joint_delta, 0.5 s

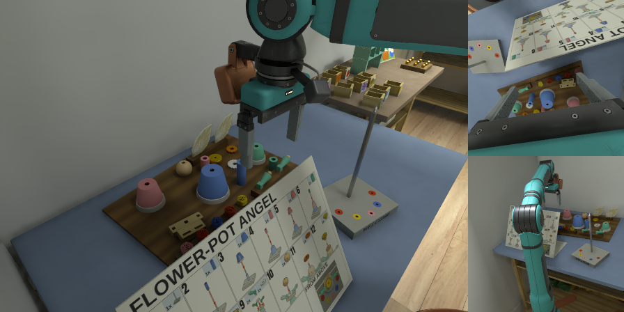R joints -27 -1 91 0 90 27, 579 262 298, 0 0 -100, 0 100 0, 110. Base. Camera 309 607 586, 59 -56 -58, -68 -73 1

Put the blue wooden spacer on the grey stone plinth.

R555497559466335425431 B500500500
